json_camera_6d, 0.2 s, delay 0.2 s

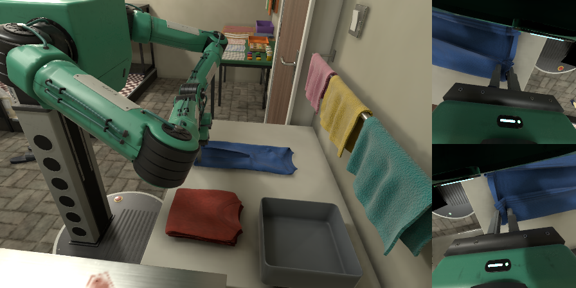R -73 53 927, 9 84 54, 99 -1 -14, 16. L -63 -4 1014, 10 84 54, -99 3 15, 15. Base. Camera 571, 3 -83 -55
{"right": {"position": [-0.073, 0.053, 0.927], "rotation": [0.108, -0.544, 0.832, 0.990, -0.015, -0.138], "gripper": 0.016}, "left": {"position": [-0.063, -0.004, 1.014], "rotation": [-0.108, 0.546, -0.831, -0.989, 0.027, 0.146], "gripper": 0.015}, "base": [0.000, 0.000, 0.000]}

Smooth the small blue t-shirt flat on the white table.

{"right": {"position": [-0.068, 0.055, 0.927], "rotation": [0.109, -0.545, 0.831, 0.990, -0.014, -0.139], "gripper": 0.006}, "left": {"position": [-0.058, -0.002, 1.014], "rotation": [-0.100, 0.546, -0.832, -0.990, 0.033, 0.140], "gripper": 0.006}, "base": [0.000, 0.000, 0.000]}
